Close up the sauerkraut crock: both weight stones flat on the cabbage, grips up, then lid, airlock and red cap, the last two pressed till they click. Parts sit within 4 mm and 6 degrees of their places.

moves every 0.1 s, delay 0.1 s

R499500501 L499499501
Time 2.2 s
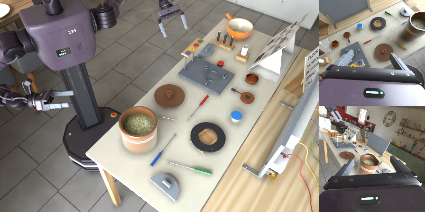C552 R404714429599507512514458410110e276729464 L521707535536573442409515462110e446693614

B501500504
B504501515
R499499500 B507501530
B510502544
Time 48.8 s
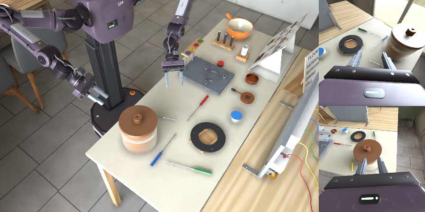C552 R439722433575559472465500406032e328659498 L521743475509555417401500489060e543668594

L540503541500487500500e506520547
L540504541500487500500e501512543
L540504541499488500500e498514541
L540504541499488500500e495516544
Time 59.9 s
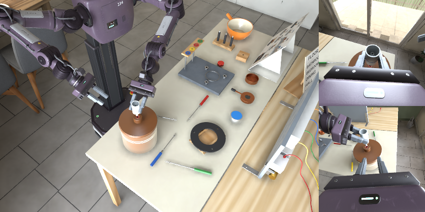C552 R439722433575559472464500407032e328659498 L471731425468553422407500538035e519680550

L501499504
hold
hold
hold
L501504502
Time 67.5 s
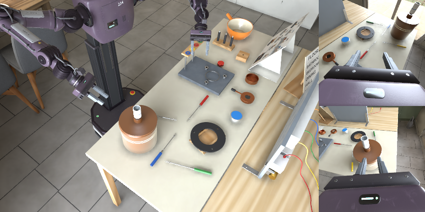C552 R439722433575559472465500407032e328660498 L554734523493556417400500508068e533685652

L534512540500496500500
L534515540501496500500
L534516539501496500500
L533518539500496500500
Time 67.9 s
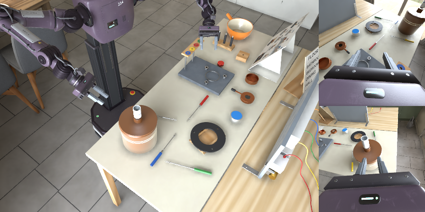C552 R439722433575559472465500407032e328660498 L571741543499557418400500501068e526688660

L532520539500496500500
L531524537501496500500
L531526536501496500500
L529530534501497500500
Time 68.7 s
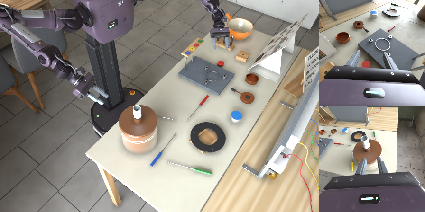C552 R439722433575559471464500407032e328660498 L597767573507558419400500491068e527688660

L509543512500498500500
L504534506
L500523502
L499511500
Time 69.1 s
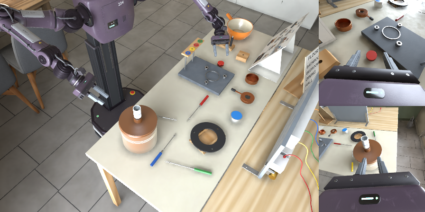C552 R439722433575559471464500407032e328660498 L601784577508558419401500490068e534692651

hold
L499499500
hold
hold
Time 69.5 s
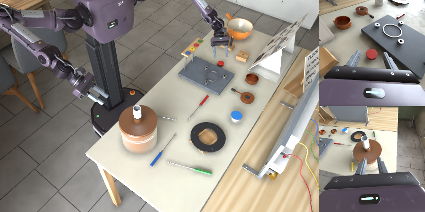C552 R439722433575559471464500407032e328660498 L601786577509558419401500489068e535693649

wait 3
L498498499
hold
hold
L499499500
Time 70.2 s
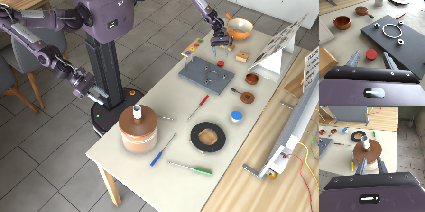C552 R439722433575559471464500407032e328660498 L601786577509558419401500489068e535693649

hold
L499500500
L499505496e506503490
L500512491
L500514488
L500513490
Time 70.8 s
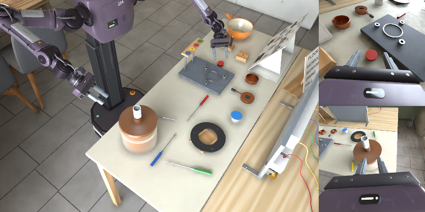C552 R439722433575559471464500407032e328659498 L601788575509558419401500489068e537694646

L500510492
L499508494
L499505497
hold
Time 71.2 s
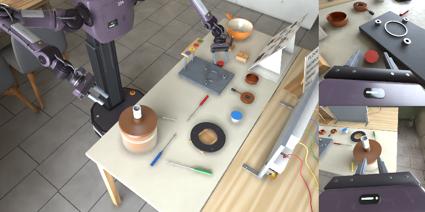C552 R439722433575559471464500407032e328659498 L601794571508558419401500489068e538698641

hold
hold
L499499500500500499462
hold
hold
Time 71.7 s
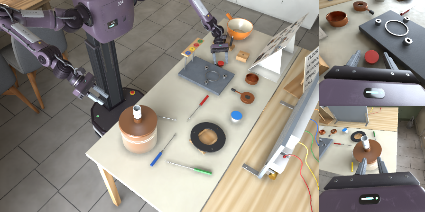C552 R439722433575559471464500407032e328659498 L601794571509558419401501489068e539699641

hold
hold
hold
hold
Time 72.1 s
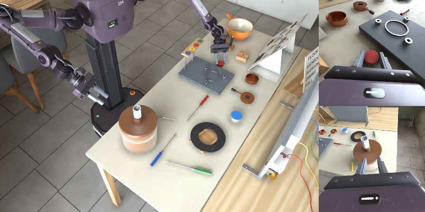C552 R439722433575559471464500407032e328659498 L601794571509558419401501489042e538699641

hold
L499493500
L499480500
L498467499
L495456496
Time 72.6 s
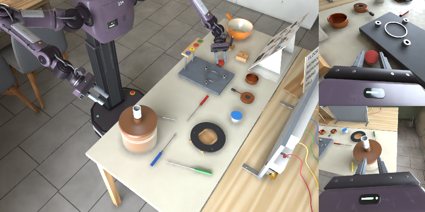C552 R439722433575559472464500407032e328659498 L602791571509558419401501489042e538696643

L490449492500502501500
L486447487
L483449483500502500500
L481453479500503500500
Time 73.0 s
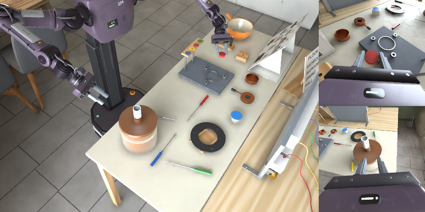C552 R439722433575559471464500407032e328659498 L598770567508558419400500490042e531688655

L478456475500503500500
L474459472500503500500
L471463469500503500500
L470466467500504500500
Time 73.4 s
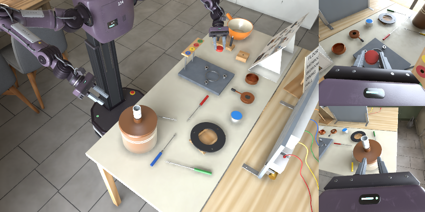C552 R439722433575559472465500407032e328659498 L590753558506558419400500493042e527687660

L468469466500504500500
L467473465500504500500
L466476464500504500500
L466478462499504500500
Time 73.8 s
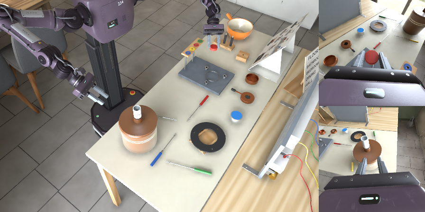C552 R439722433575559471464500407032e328659498 L575738541501558419400501500042e528687659

L465480462499504500500
L464482461500504500500
L464484461500504500500
L464486461500504500500
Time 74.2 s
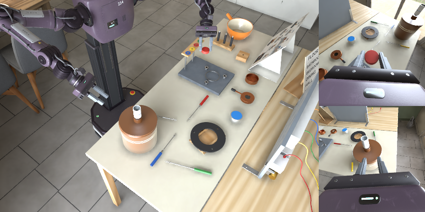C552 R439722433575559471464500407032e328659498 L560729524496558419400500506042e534685651

L463488461500504500500e517491470
L463489461499504500500e515488465
L464489461499504500500
L463491461500504500500
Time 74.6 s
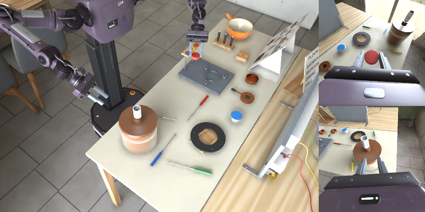C552 R439722433575559471464500407032e328660498 L544724506491558419401500512042e541681638

L463493460500504500500
L463494460500504500500
L463494461499504500500
L463496461499504500500
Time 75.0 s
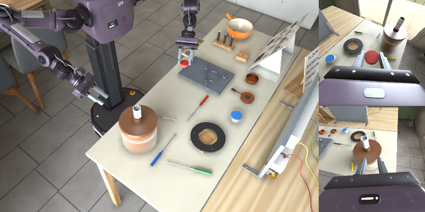C552 R439722433575559471464500407032e328660498 L528721488485558420402500518042e546677619

L463496461499504500500e498492449
L463497461500504500500
L463498461500504500500
L463499461500504500500
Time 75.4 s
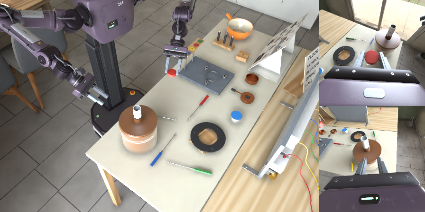C552 R439722433575559471464500407032e328659498 L512720470480558421403500524042e545674598

L464499461499503500500
L464500462499503500500
L464501462499504500500
L464502462499504500500
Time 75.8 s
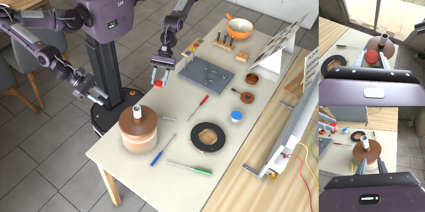C552 R439722433575559472464500407032e328659498 L495720452476558422404500530042e539674577

L465503462500504500500
L466504463500504500500
L470505467499503500500
L477506476499502500500
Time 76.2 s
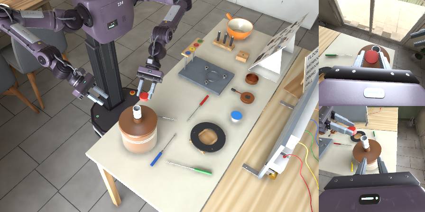C552 R439722433575559471464500407032e328659498 L479722434471558424407500536042e526676558

L486504486
L495501495
L500499500500501500500
hold
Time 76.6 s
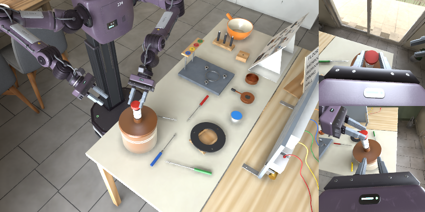C552 R439722433575559472464500407032e328659498 L472724426469558424407500538042e519678551

hold
hold
hold
hold
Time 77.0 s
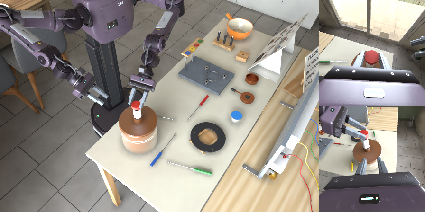C552 R439722433575559472464500407032e328659498 L472724426468558425408500538042e519677550

L501499503
L501499504
L501499504
hold
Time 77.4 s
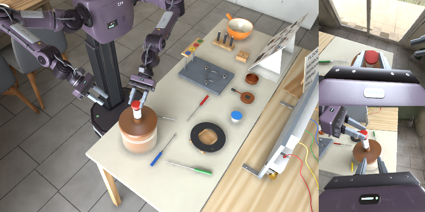C552 R439722433575559472464500407032e328659498 L472724427468558425408500539042e519677551

hold
L501503501
L501508501
L501508502
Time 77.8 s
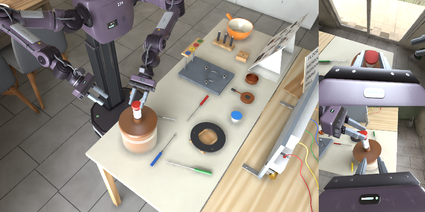C552 R439722433575559472464500407032e328659498 L473725427468558425408500538042e519678551

L501506502
L500504502
L500503502
L500503502
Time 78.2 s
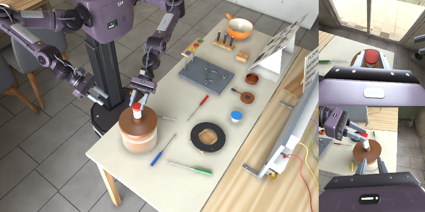C552 R439722433575559472464500407032e328659498 L473727427468557425408500538042e519679551

hold
hold
L498502503
L497502503e496496497
L497501502501500499500
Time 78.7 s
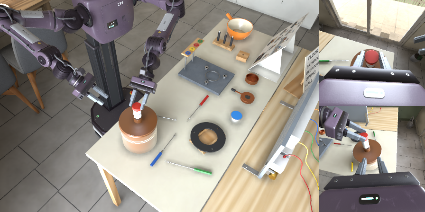C552 R439722433575559472464500407032e328660498 L473728427469557424408500538042e520680551

L499499500
L501498500
L502498500
L503499501
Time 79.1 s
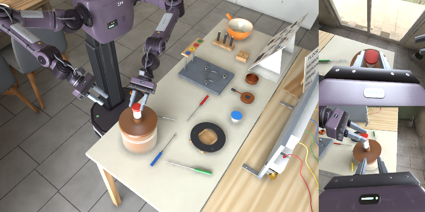C552 R439722433575559472464500407032e328659498 L473728426469558425408500538042e519678550

L503499502
L503499504
L502499505
L500499505
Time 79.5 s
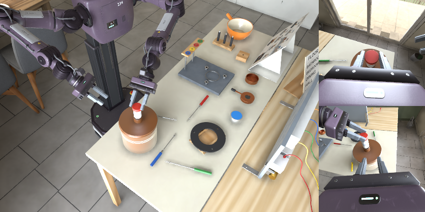C552 R439722433575559472464500407032e328659498 L473728427469558425408500538042e519678551

L499500505
L499500503
L500501501
hold
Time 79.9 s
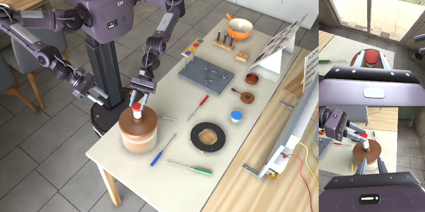C552 R439722433575559472464500407032e328659498 L473728427469558424408500538042e520678551

hold
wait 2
L500503502
L500507502
L500509502
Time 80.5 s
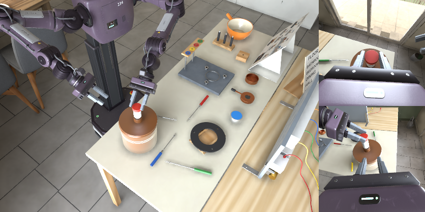C552 R439722433575559472464500407032e328659498 L473729427469558425408500538042e519679551

L500509502
L500510502
L501508502
L501503502
